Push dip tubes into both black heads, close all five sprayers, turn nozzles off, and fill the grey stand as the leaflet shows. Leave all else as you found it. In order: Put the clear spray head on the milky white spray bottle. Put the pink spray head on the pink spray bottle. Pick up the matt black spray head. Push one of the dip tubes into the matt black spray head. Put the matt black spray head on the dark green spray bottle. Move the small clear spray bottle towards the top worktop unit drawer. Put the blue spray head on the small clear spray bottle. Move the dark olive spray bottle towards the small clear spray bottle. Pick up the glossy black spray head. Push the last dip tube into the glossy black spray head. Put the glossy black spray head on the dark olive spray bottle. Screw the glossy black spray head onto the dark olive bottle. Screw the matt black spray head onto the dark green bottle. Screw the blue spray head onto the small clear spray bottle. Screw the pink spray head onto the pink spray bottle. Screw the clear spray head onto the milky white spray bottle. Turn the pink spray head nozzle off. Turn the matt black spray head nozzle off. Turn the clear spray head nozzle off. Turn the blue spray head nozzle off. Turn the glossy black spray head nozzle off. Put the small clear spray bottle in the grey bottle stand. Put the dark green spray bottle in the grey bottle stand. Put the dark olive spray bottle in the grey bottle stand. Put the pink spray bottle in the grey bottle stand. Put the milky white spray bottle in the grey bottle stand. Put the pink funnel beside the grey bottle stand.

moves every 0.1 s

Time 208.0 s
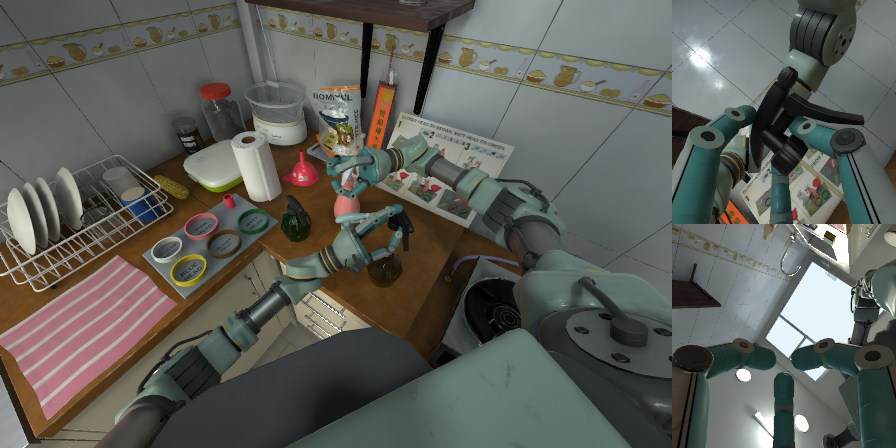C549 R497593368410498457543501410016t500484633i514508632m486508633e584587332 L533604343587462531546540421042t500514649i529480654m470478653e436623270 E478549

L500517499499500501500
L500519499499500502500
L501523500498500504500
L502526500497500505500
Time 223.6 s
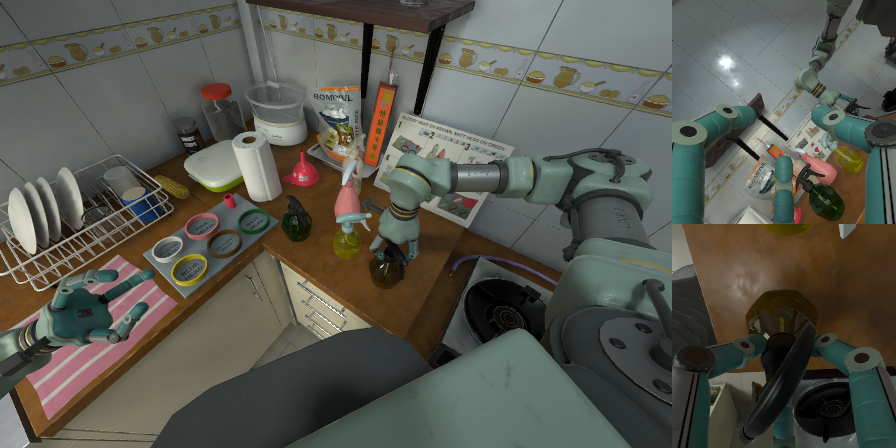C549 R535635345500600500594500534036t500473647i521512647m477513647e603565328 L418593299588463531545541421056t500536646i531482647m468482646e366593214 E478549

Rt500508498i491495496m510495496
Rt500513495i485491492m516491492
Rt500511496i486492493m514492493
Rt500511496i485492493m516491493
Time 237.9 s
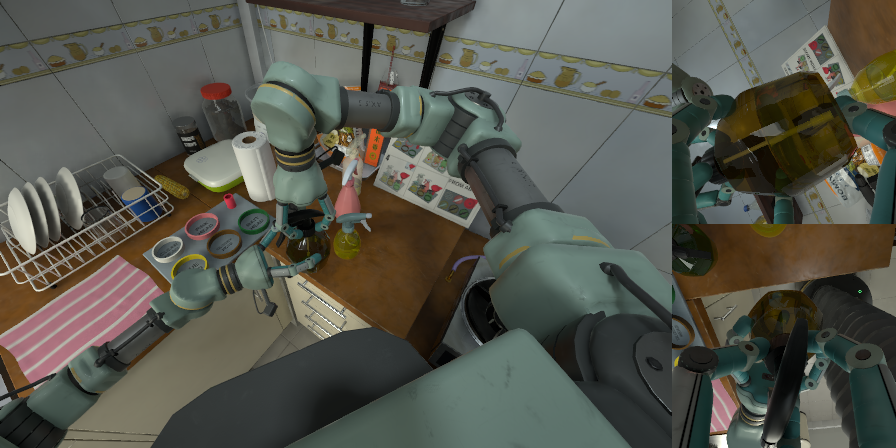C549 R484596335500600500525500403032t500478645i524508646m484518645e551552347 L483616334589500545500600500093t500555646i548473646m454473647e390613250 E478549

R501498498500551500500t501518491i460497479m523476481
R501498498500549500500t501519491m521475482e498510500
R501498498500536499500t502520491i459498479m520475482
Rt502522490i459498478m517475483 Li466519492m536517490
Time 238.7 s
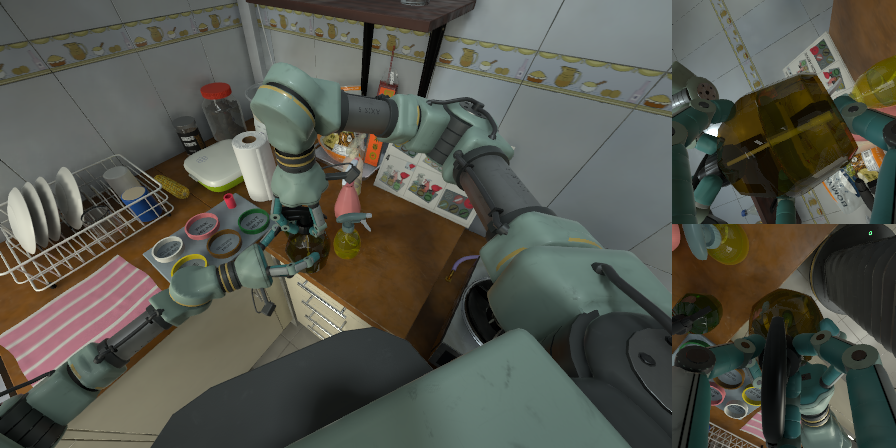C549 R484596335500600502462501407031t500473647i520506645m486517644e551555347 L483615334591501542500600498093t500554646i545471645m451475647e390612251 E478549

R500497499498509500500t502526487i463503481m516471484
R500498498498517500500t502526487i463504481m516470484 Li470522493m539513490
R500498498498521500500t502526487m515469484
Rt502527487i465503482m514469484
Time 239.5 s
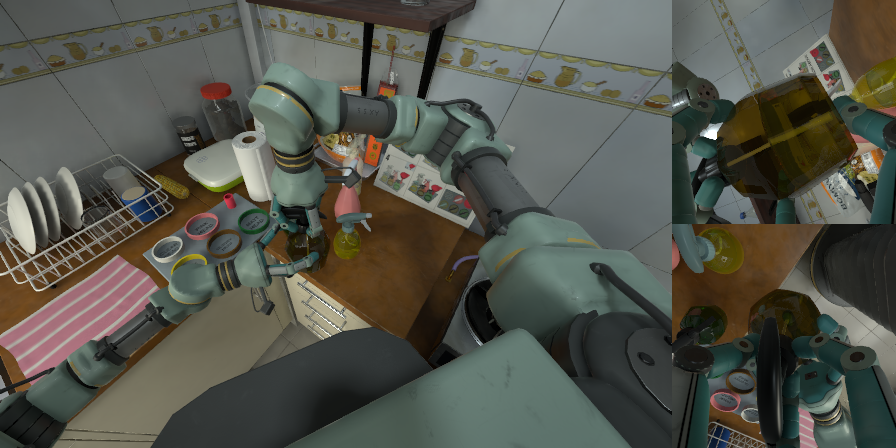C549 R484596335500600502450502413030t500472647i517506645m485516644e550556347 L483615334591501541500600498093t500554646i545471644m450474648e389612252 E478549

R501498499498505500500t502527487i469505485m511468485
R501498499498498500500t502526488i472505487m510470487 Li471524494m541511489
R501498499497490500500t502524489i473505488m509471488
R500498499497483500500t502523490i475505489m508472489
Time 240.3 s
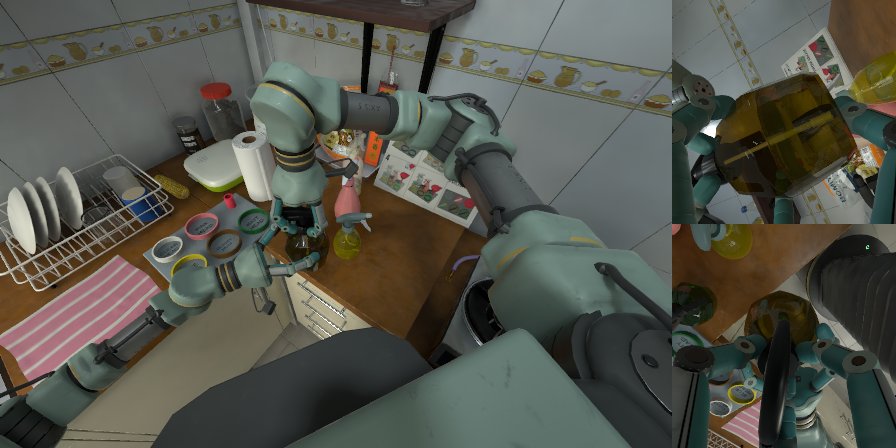C549 R485596335501600500475500403031t500473646i514512645m480514645e551554347 L483615335590501544500600499093t500554646i548473645m453473647e390612251 E478549

Rt502520492i482498492m513475489 Li466521493m538512490
Rt502520492i483498492
Rt502520491
Rt502520491i483497492 Lt500487500i482511499m520508498
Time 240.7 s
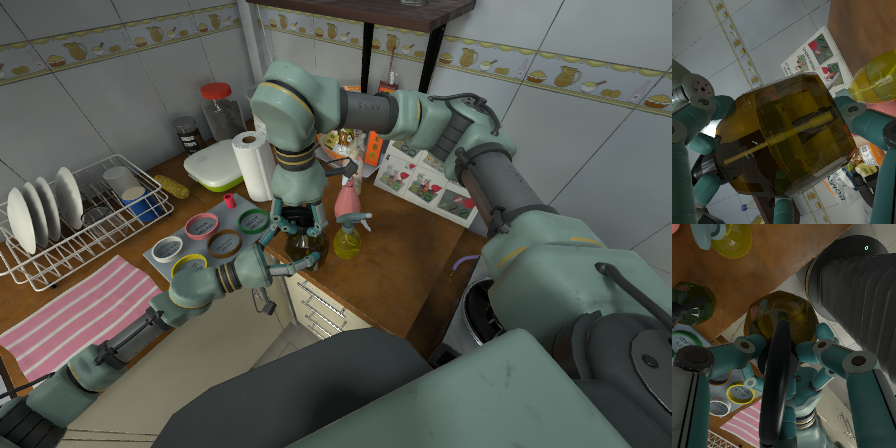C549 R484596335501600500475500403031t500473646i515512645m480514645e551554347 L483615335589500545500600499093t500554646i548473645m453472647e390613250 E478549

Rt502520491i484497492 Lt500501500i500500501m501500500
Rt502520491m512476489 Lt500501500i501500500m499499500
Rt501520491i484496492 Lt500502500i503499500m499498500
Rt501520491i487495493 Lt500503500i503499500m499498500
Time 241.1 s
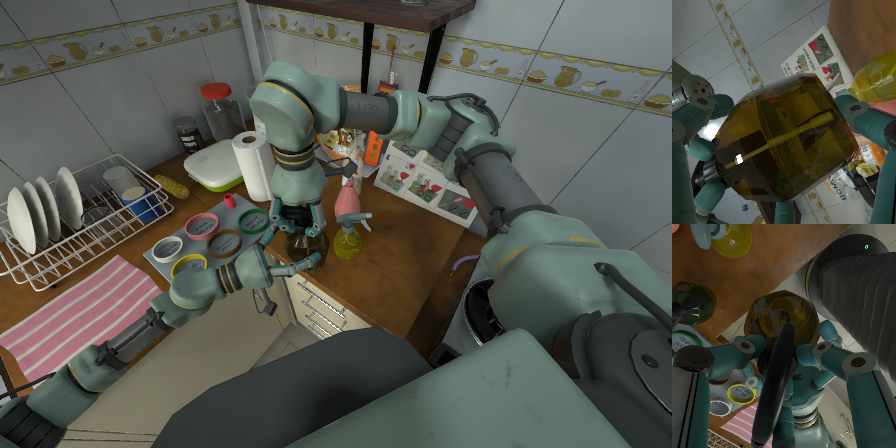C549 R484596335500600499474500403031t500474646i511514644m476512646e551554347 L483615334589500545500600499099t500557646i549472646m449472647e390613250 E478549

Rt501520491i491493495m517478488 Lt500508500i507496500m495496500
Rt501520492i495492497m520481488 Lt500512500i509494501m490493500
Lt500509500m492495499
Rt501520492i495491497m521482488 Lt500504500m497498499
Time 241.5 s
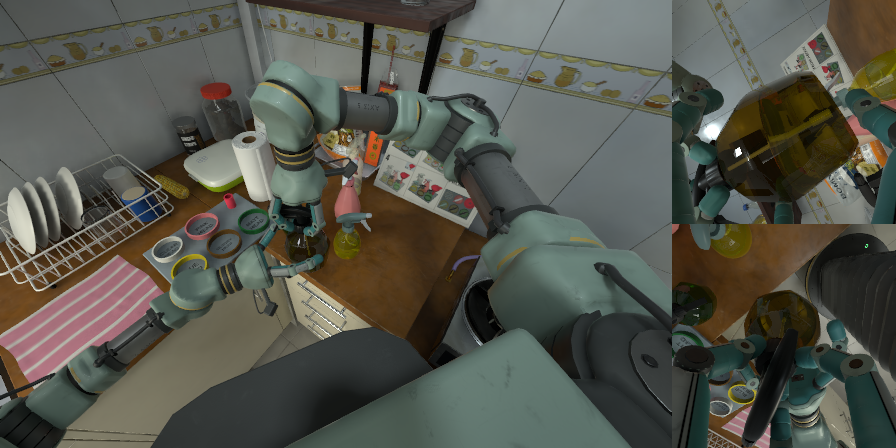C549 R484596335500600499474500404032t500473646i510513644m474510646e551554347 L483615334589500546500600500119t500568647i558467647m441466647e390613250 E478549

Rt501520491i495491496m522481487
hold
Rt501520491i495490496
hold
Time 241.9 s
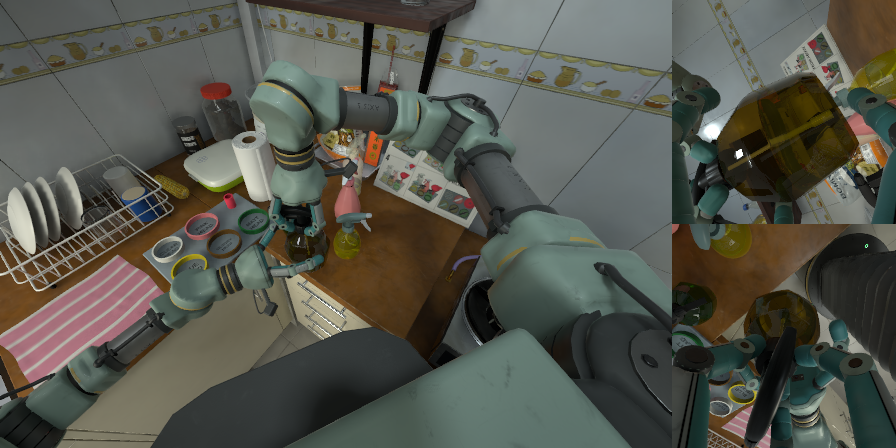C549 R484596335500600499474500404031t500473646i511512645m475510646e551554347 L483616334589500546500600500121t500568647i559466647m441466647e390613250 E478549

Ri496490496m521482488
hold
hold
Rt500521491i494490495m518481488
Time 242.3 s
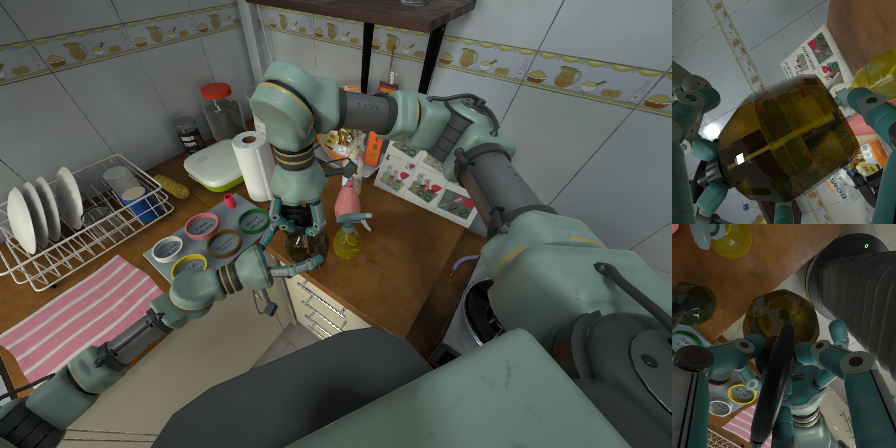C549 R484596335500600499474500404031t500473646i513511645m477511646e551554347 L483616334589500546500600500121t500568647i559466647m441466647e390613250 E478549

hold
Ri495489495
L497499497
L484499490
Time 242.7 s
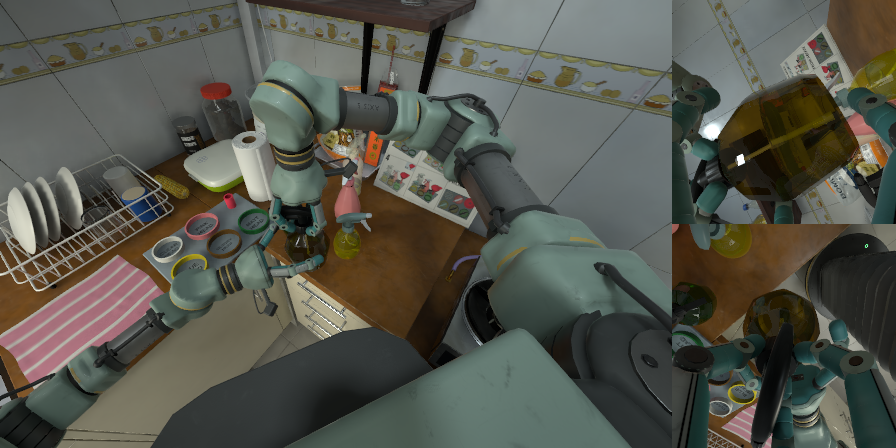C549 R484596335500600499474500404031t500473647i514511645m477511646e551554347 L483616334589500546500600500121t500568647i559466647m441466647e389613250 E478549

L471498484
Ri496489496 L462498479
R506501500 L459495477
R522511505 L457492475
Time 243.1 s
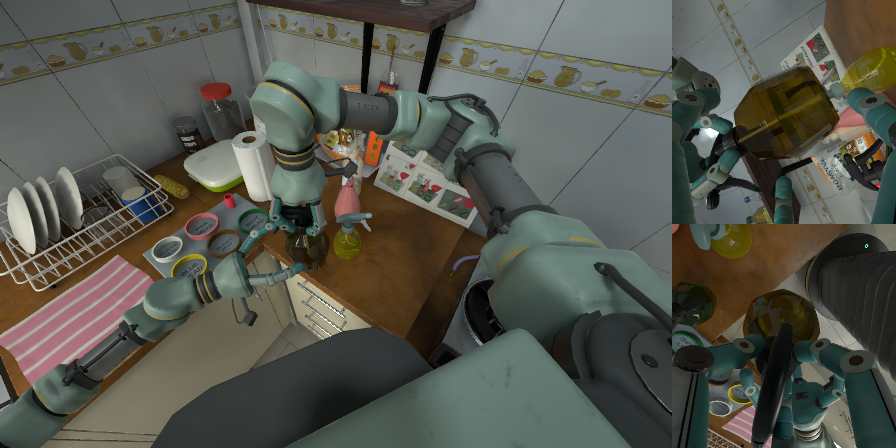C549 R484596335500600499474500404031t500472647i514510645m478511646e551554347 L472615328589501546499600500121t500568647i559466647m441466647e383611241 E478549

R540522512501499501500 L454487474
R553529516501497501500 L453482472
R558531517501494501500t500522490i497489496m516481489 L452478472
R559531517501487501500 L452476471
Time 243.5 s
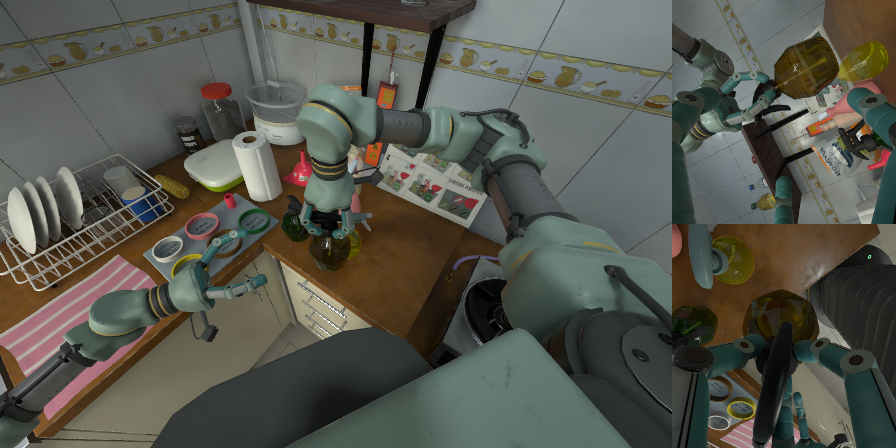C549 R499605340499600500477500403031t500472647i515510645m478512646e568559345 L456611320589501546499600500121t500568647i559466647m441466647e375605228 E478549

R558531517501480501500 L451476471
R557531517502476501500 L450476471
R557532517502474501500 L450475471
R557532517503474501500 L450475472
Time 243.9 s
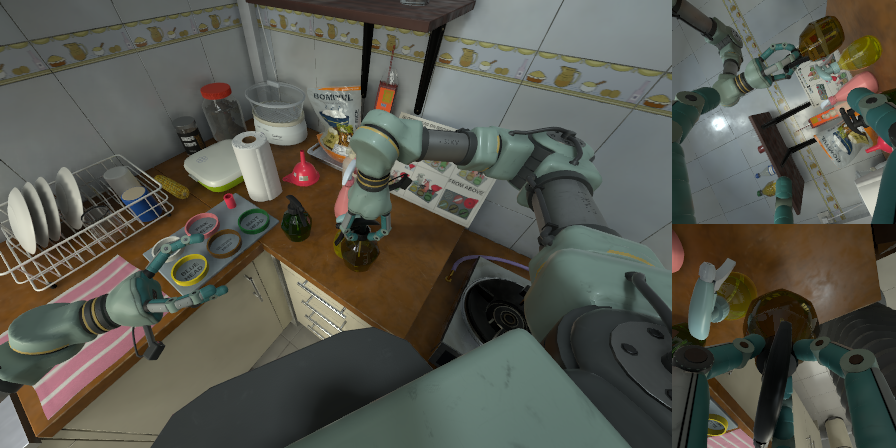C549 R518616346498600501501501400031t500472647i515509645m478512646e589563337 L438603311589501546499600500121t500568647i559466647m441466647e367595216 E478549

R556532517503475501500 L450475472
R553532516503476501500 L450475472
R545531513502480501500 L455478474
R529529508502486501500 L470484482
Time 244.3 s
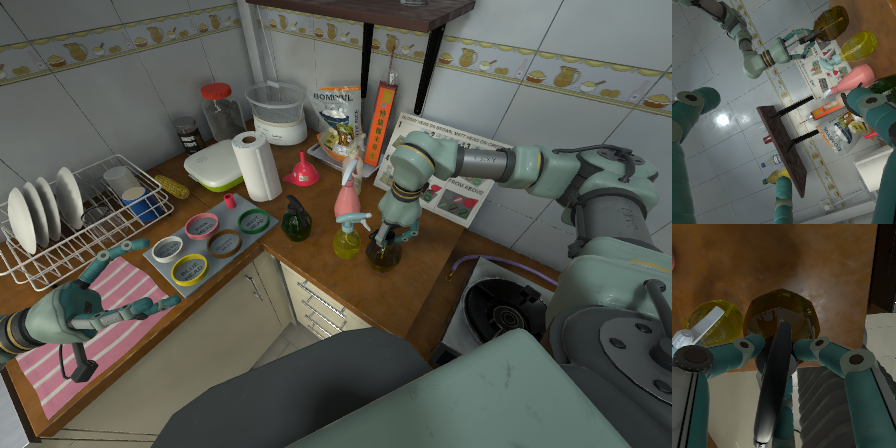C549 R534626352496600503526504404031t500472647i515509645m478512646e604564327 L423596303589501546499600500121t500568647i559466647m441466647e363584205 E478549

R515524504
R505518501
R501512500
hold
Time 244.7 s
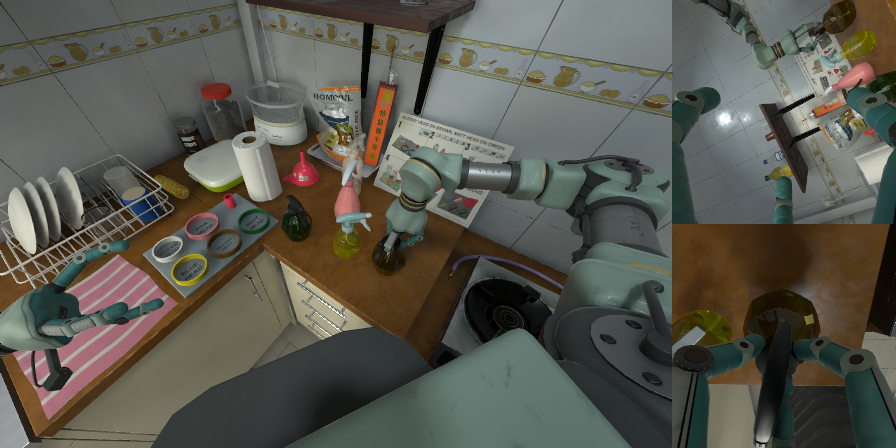C549 R539635354495600504535505406031t500472647i515509645m478512646e607567325 L418593300589500546500600500121t500568647i559466647m441466647e362582203 E478549

hold
hold
hold
hold
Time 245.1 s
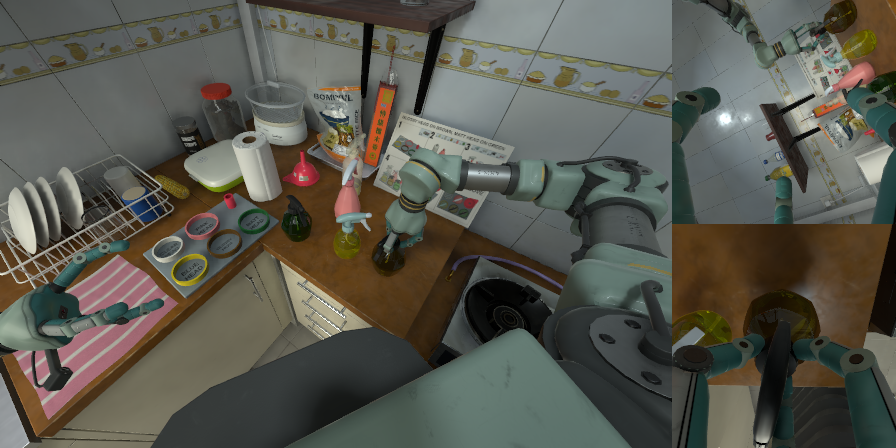C549 R539636354495600504535506406031t500472647i516509645m479511646e607567325 L418593300589500546500600500121t500568647i559466647m441466647e362582203 E478549

R501501499t499521491i495494497m516486491
Rt500510497i499496499m507493497
Rt500499500i501500500m499500500
Rt500498500i501500500m498500500
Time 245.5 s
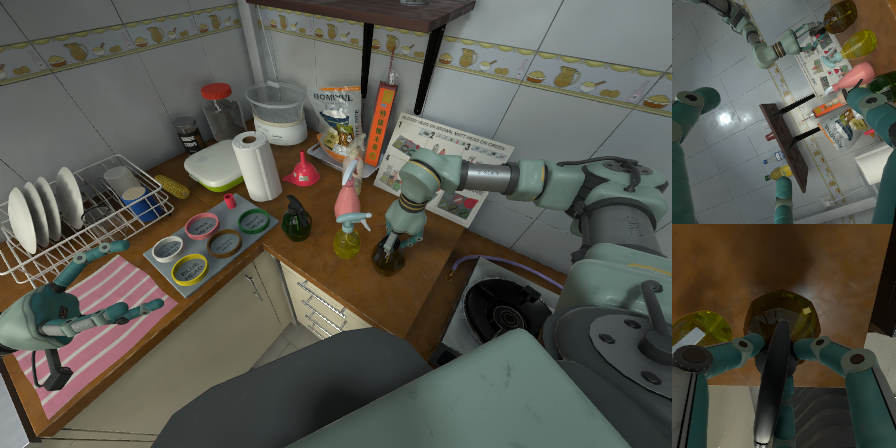C549 R539636354495600504535506406032t500471647i516509645m479512646e607567325 L418593300589500546500600500121t500568647i559466647m441466647e362582203 E478549

R501501498t500498500i502501500m497501500
Rt500498500i504502500m496501500
Rt500492499i513508500m492505500
Rt500491499i513508501m492505500
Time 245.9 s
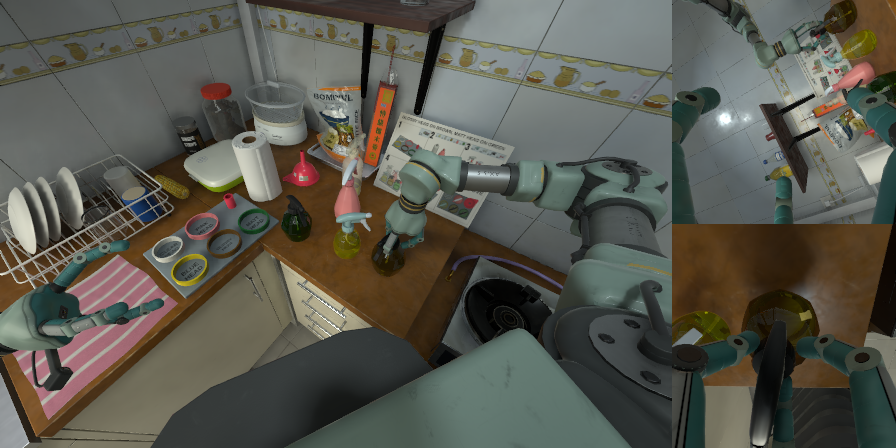C549 R539636354495600504535505406040t500467647i519510645m475513646e607567324 L418593300589500546500600500121t500568647i559466647m441466647e362582203 E478549

Rt500494500m494504501
Rt500501500i505503501
hold
Rt500503500i502501500
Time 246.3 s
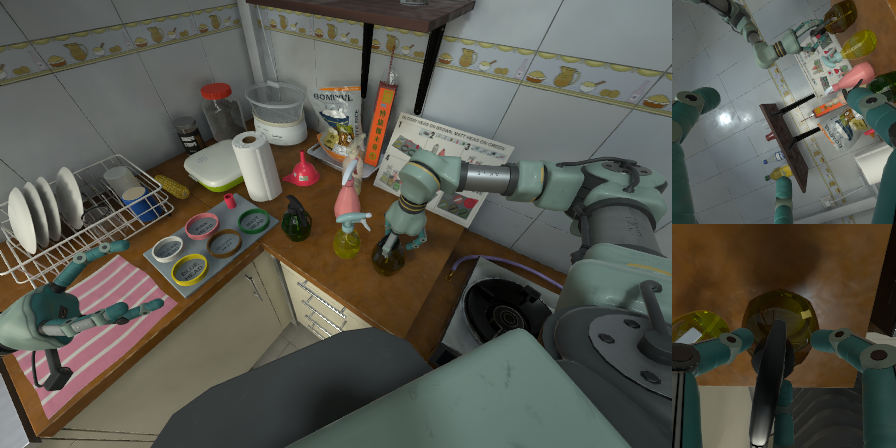C549 R539636354495600504535505406058t500462646i531518647m468518647e607567325 L418593300589500546500600500121t500568647i559466647m441466647e362582203 E478549

Ri501501500
hold
hold
R502484498t500494500i505503500m495503500
R503469496t500492500i507504500m493504500
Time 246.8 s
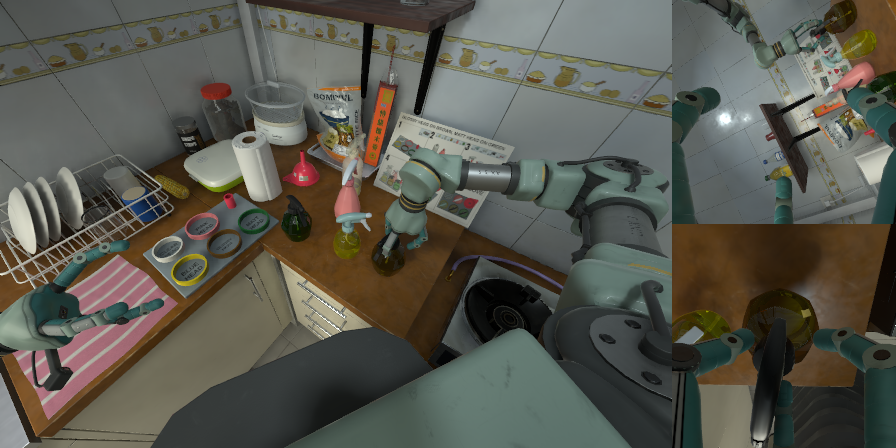C549 R540634354495600504535505406063t500460647i534520647m466519647e607567324 L418593300589500546500600500121t500568647i559466647m441466647e362582203 E478549

R503457497m494504500
R500454498499499500500
R490459503500493500500
R479466509500485499500
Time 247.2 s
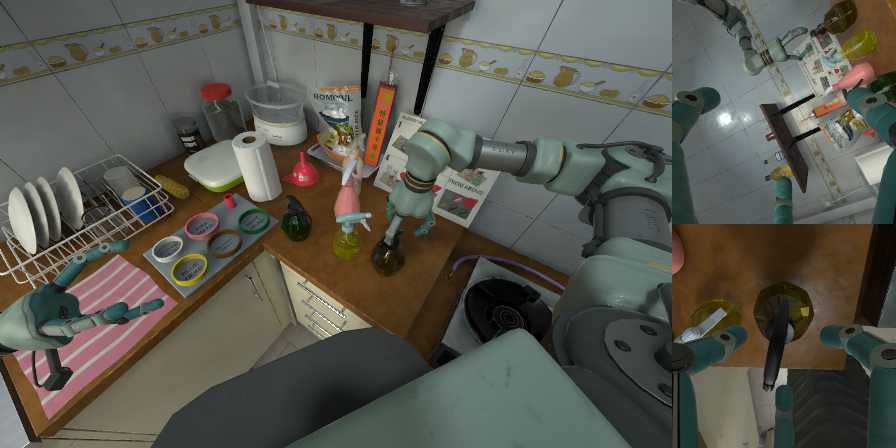C549 R538620354495600504539506408073t500455647i538522646m462522647e607561325 L418593300589500546500600500121t500568647i559466647m441466647e362582203 E478549

R467479515500476498500 L500499499
R458489520500469498500
R453496521501466498500
R451498522501465498500
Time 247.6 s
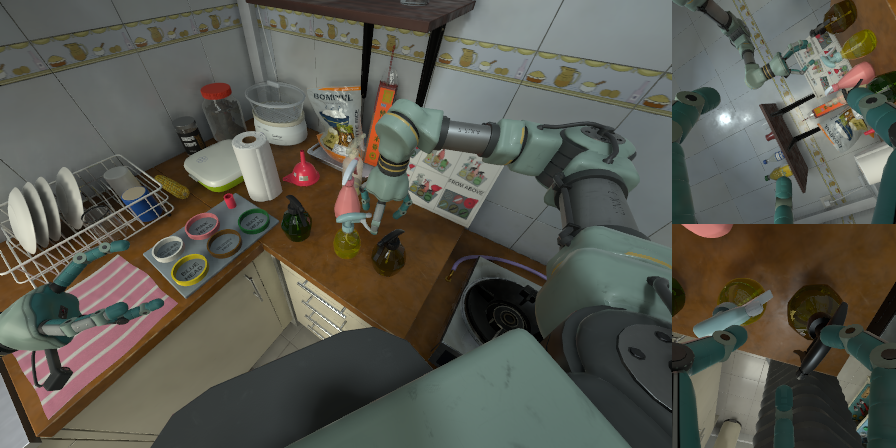C549 R527616360496600502564504423073t500455647i538522646m462522647e595559334 L418593300589500546500600500121t500568647i559466647m441466647e362582203 E478549

R451498521501465498500
R452498522501465499500
R452498522501464499500
R452498522501464499500
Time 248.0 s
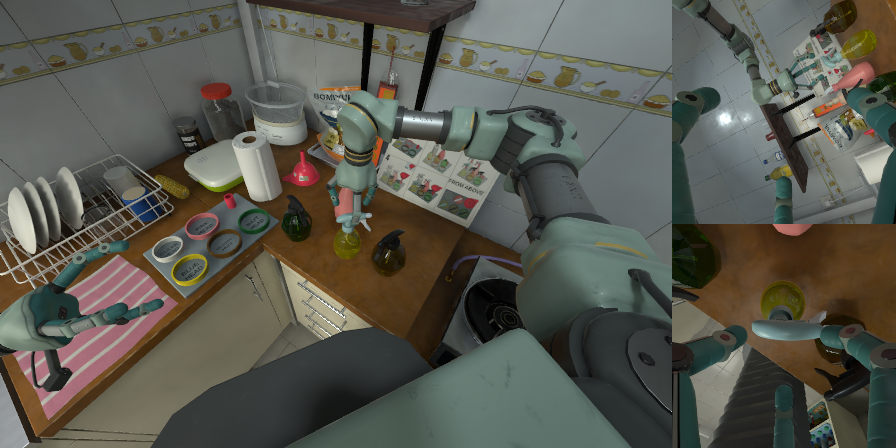C549 R510616367497600501590503456073t500455647i538522646m462522647e578556342 L418593299589500546500600500121t500568647i559466647m441466647e362582203 E478549

R451498522501464499500
R452498522501465499500
R452498522500465499500
R452499522500465499500
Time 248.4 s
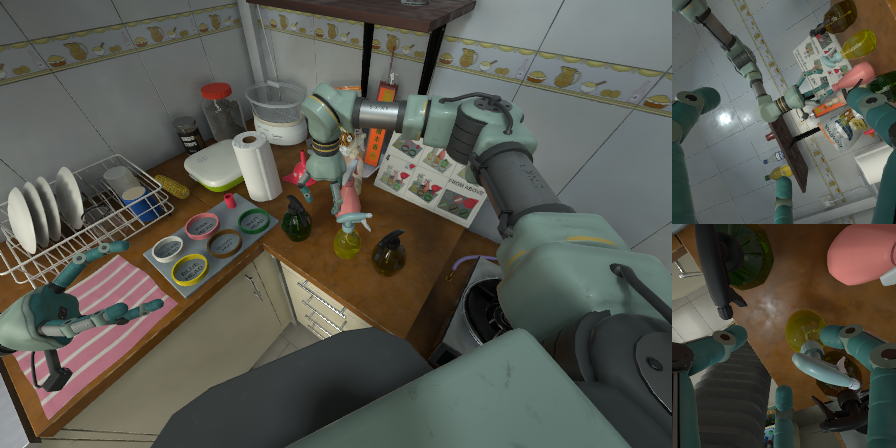C549 R491616376499600500600501501073t500455647i538522646m462522647e560553347 L418593299589500546500600500121t500568647i559466647m441466647e362582202 E478549

R452498522500464499500
R452498522501464500500
R453498523501464500500
R455498522501466500500
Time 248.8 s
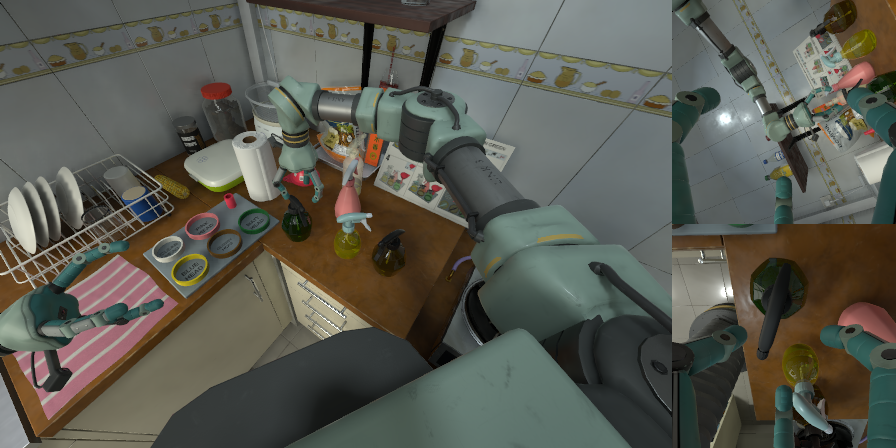C549 R475616384500600500591500541073t500455647i538522646m462522647e538551347 L418593299589500546500600500121t500568647i559466647m441466647e363582202 E478549

R469498515500476500500
R484498507
hold
hold
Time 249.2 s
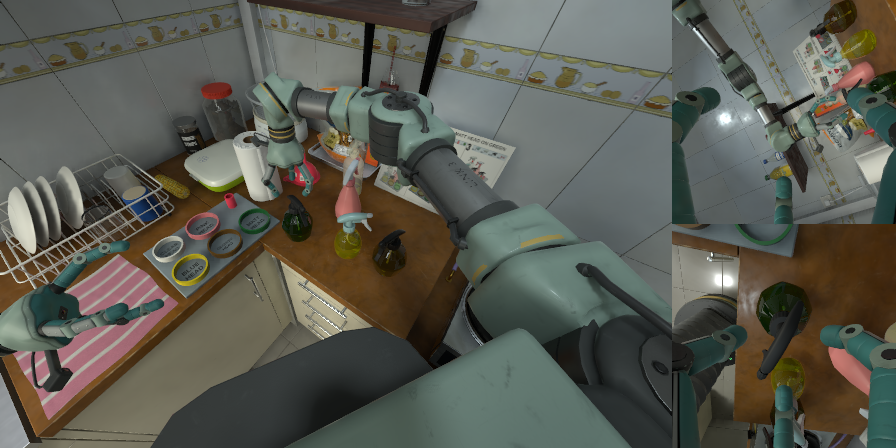C549 R469616387500600499583500555073t500455647i538522646m462522647e526551344 L418593299589500546500600500121t500568647i559466647m441466647e363582202 E478549

hold
hold
hold
R501499498
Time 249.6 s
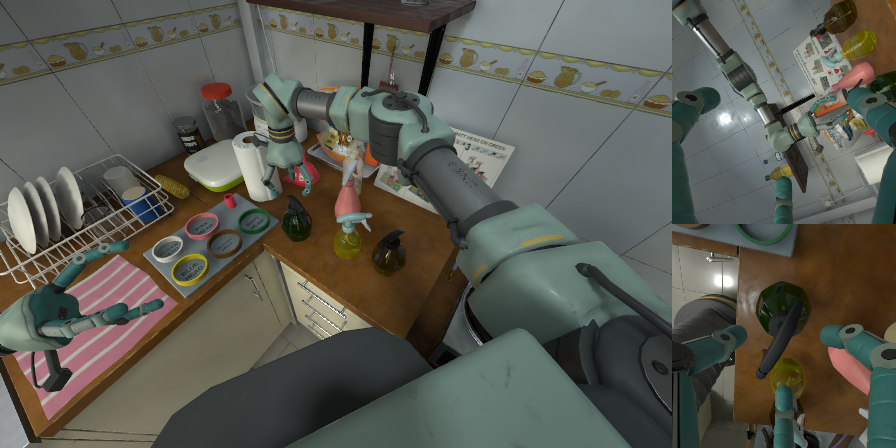C549 R468616387500600499583500555073t500455647i538522646m462522647e525551344 L418593299589500546500600500121t500568647i559466647m441466647e363582202 E478549

hold
R503499498
R503499498
hold
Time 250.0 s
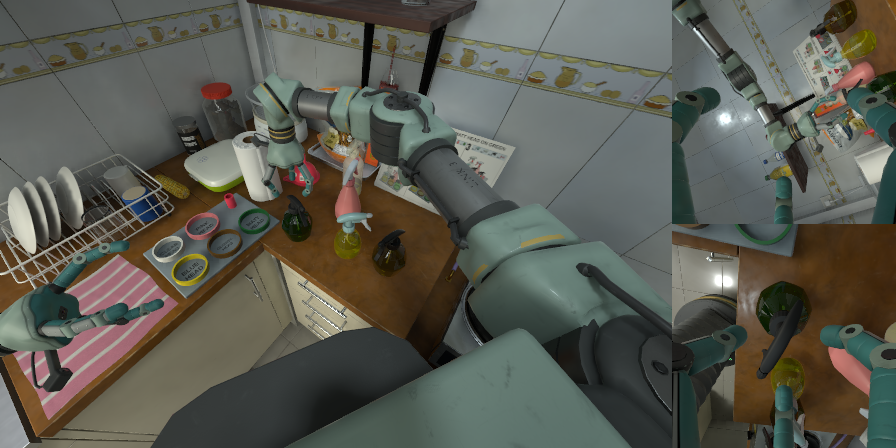C549 R469616387500600500583500555073t500455647i538522646m462522647e526551345 L418593299589500546500600500121t500568647i559466647m441466647e363582202 E478549

hold
hold
R501515498501499500500
R501530497501498500500
R502540497
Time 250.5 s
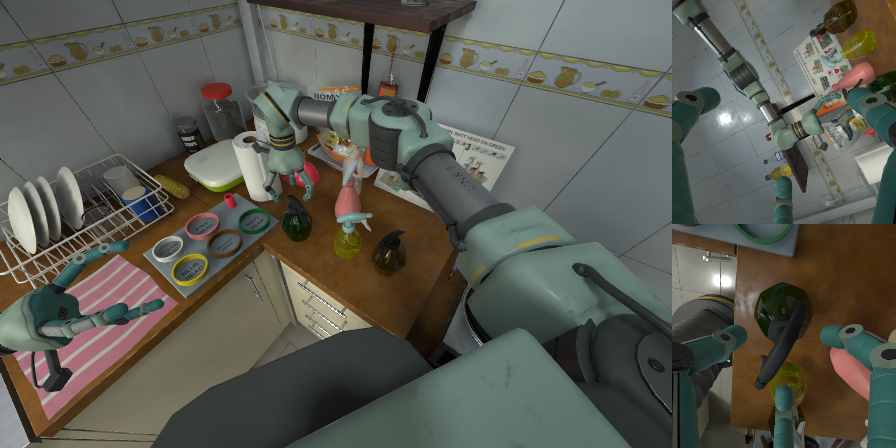C549 R469622387500600500583500556073t500455647i538522646m462522647e526553345 L418593299589500546500600500121t500568647i559466647m441466647e363582203 E478549

R502539498
R502533499
R502526499
R502516498
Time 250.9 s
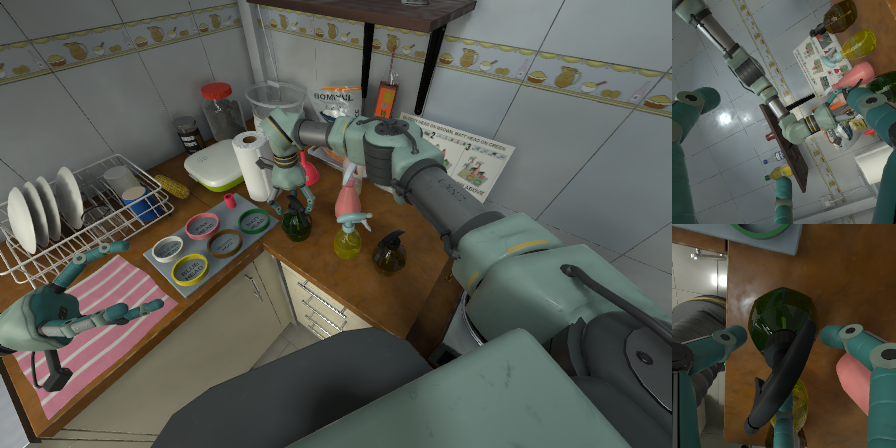C549 R469633387500600500582500557073t500455647i538522646m462522647e524561344 L418593299589500546500600500121t500568647i559466647m441466647e363582202 E478549

hold
hold
hold
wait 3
R503498500
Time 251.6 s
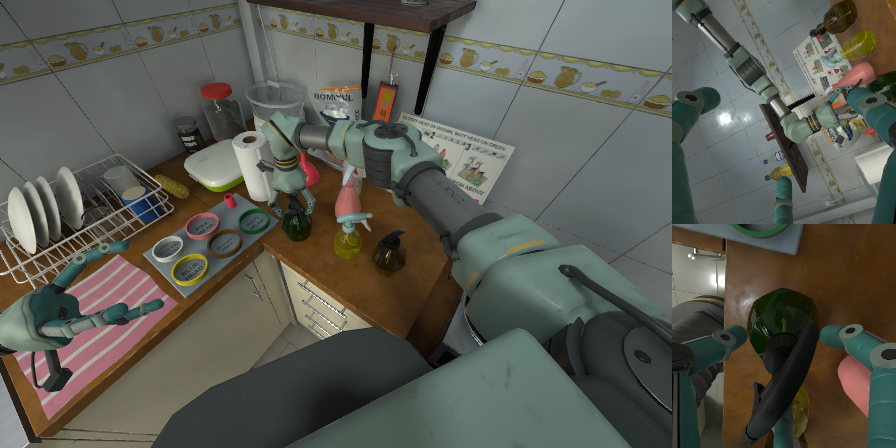C549 R469635386500600500582500557073t500455647i538522646m462522647e524562343 L418593299589500546500600500121t500568647i559466647m441466647e363582202 E478549

hold
hold
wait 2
Rt500505500i496498500m504497500
hold
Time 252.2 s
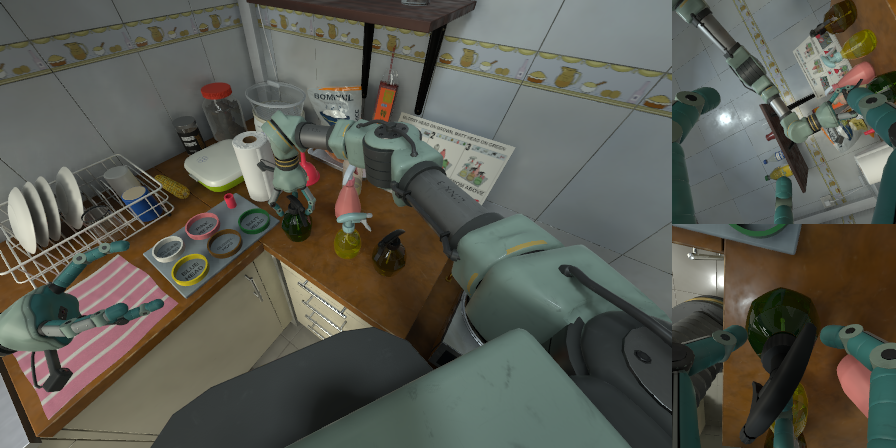C549 R469634387500600500582500557072t500456647i538522647m462522647e524562344 L418593299589500546500600500121t500568647i559466647m441466647e363582202 E478549

Rt500505500i496498500m505497500
Rt500505500i496497500m505498500
Rt500505500i496497500m505498500
Rt500505500i496497500m505497500
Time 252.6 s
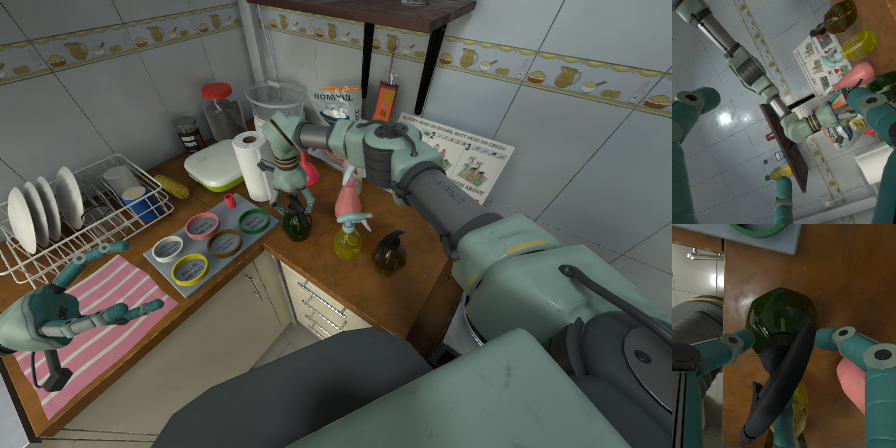C549 R469634387500600500582500557059t500463647i533519647m468519647e524562344 L418593299589500546500600500121t500568647i559466647m441466647e363582202 E478549

Rt500505500i496498500m505497500
Rt500505500i496498500m505497500
Rt500505500i496498500m505497500
Rt500505500i496498500m505497500
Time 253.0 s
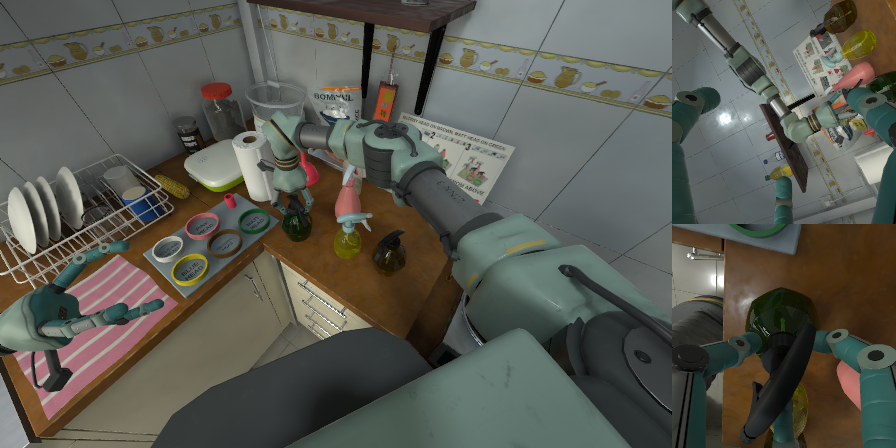C549 R469634387500600500582500557046t500470647i528516647m474515647e524562344 L418593299589500546500600500121t500568647i559466647m441466647e363582202 E478549

Rt500505500i496498500m505497500
Rt500505500i496498500m505497500
Rt500505500i496498500m505497500
Rt500499500i496498500m501499499
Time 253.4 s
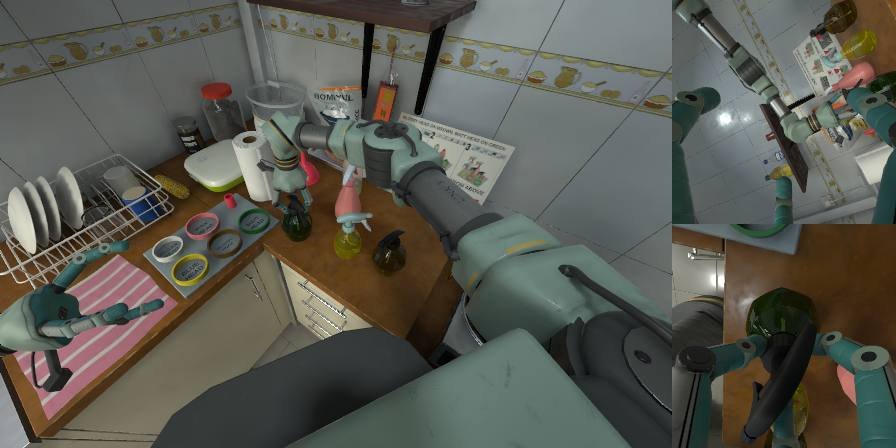C549 R469634387500600500582500557037t500474647i524514647m478513647e524562344 L418593299589500546500600500121t500568647i559466647m441466647e363582202 E478549

Ri496498500
Ri498499500
Rt500509497i492496497m511494496
Rt500515495i486492493m517490493
Rt500513496i487493494
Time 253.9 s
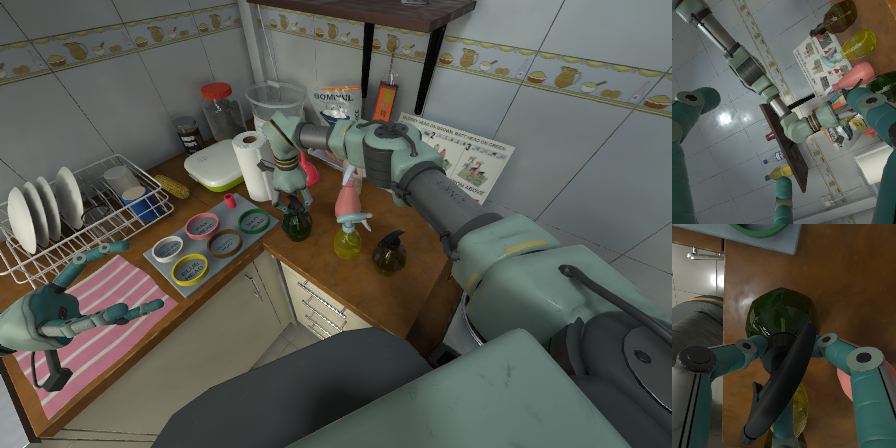C549 R469635387500600500582500557033t500475647i521512646m479512647e524562344 L418593299589500546500600500121t500568647i559466647m441466647e363582202 E478549

Rt500513495i485492493m517490492
hold
hold
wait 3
R502500498
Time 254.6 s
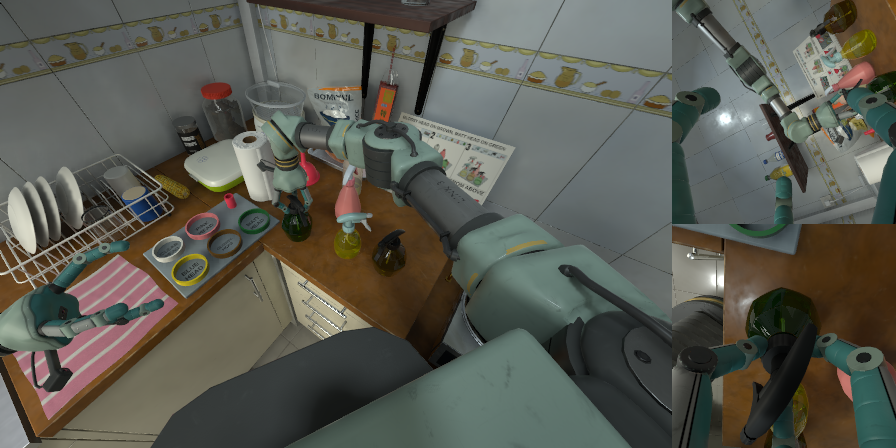C549 R469635387500600500582500557033t500475646i521512646m479512647e524562344 L418593299589500546500600500121t500568647i559466647m441466647e363582202 E478549

R502502498
R502503498
R502504499500503500500t500513495i484491492m519490491
R502504499500522500500t500515494i482490491m521489490
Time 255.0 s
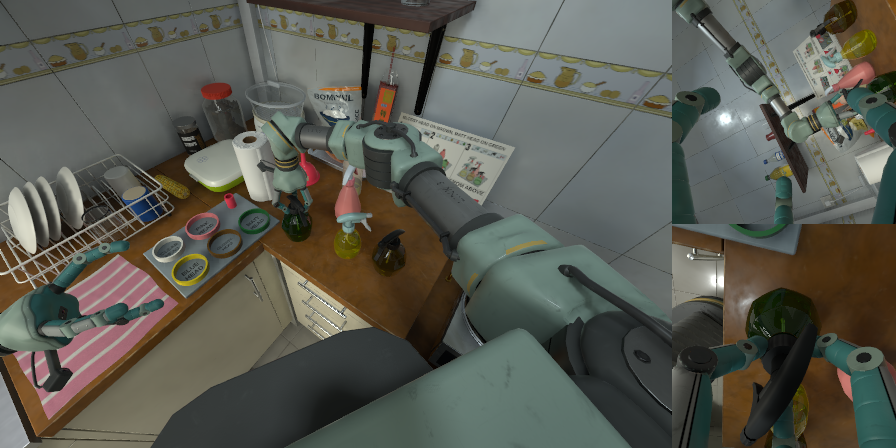C549 R469635387500600501583500556032t500476646i521512646m479512646e524562344 L418593299589500546500600500121t500568647i559466647m441466647e363582203 E478549

R502504499500543500500t500517493i480489489m523488488
R502504499500560500500i478490489m523486488
R502504499500567500500
R502504499500569500500
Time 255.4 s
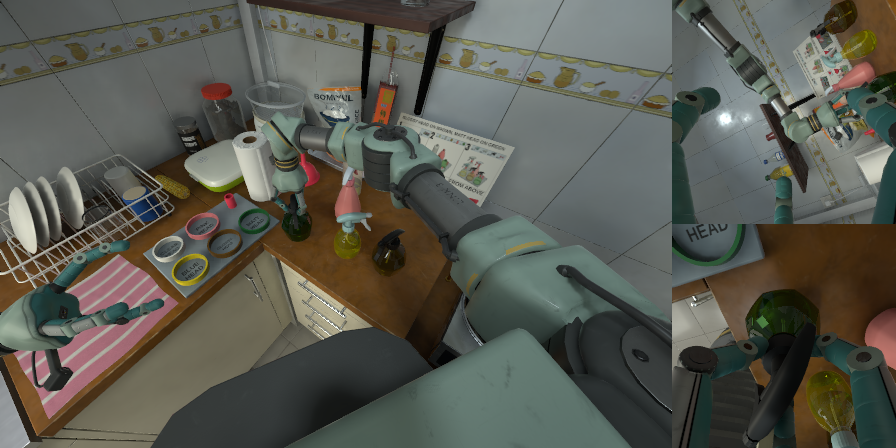C549 R469635387500600501600500502032t500476646i521511646m480512646e524563344 L418593300589500546500600500121t500568647i559466647m441466647e363582203 E478549

R502504499500569500500e497512496
R503504499500569500500
R503504499500570500500
R503504499500570500500i479491490
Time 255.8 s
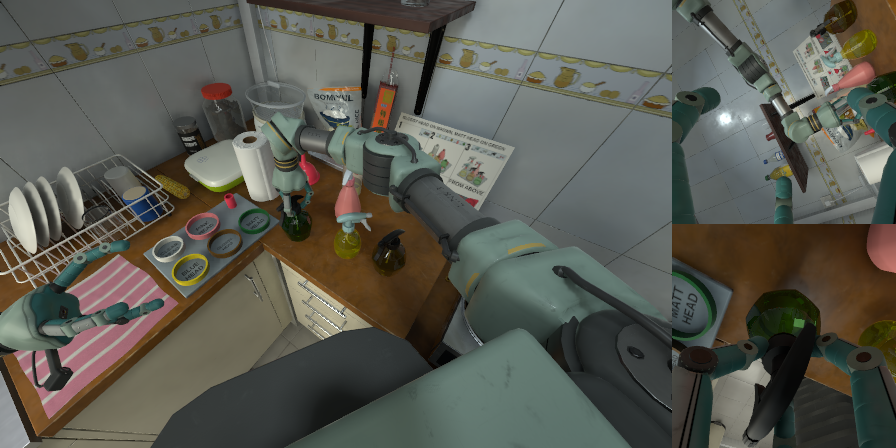C549 R469635387500600501572500430032t500476646i521511646m480513646e524566343 L418593300589500546500600500121t500568647i559466647m441466647e363582203 E478549

R503504498500570500500i478491489
R503504498500570500500
R503504498500570500500
R503504498499570500500
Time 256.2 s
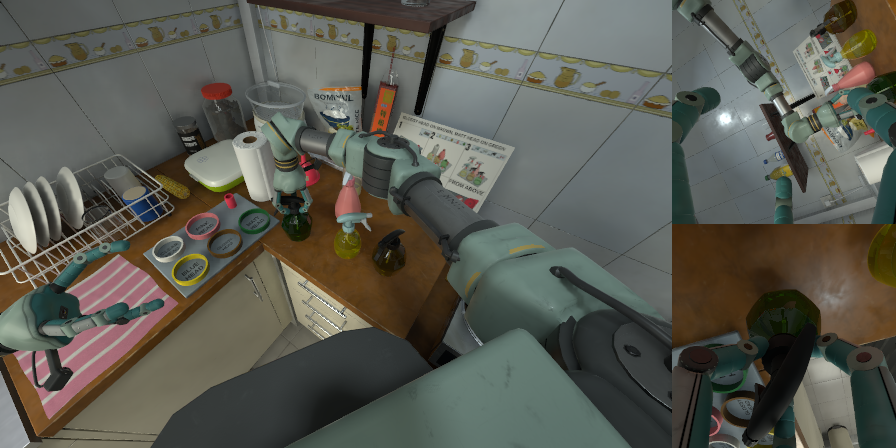C549 R469635387500600501499501400032t500476646i521512646m480513646e524568343 L418593300589500546500600500121t500568647i559466647m441466647e363582203 E478549

R503504498500570500500
R503504498500570500500
R503504498500569500500
R503504498500569500500e494513495
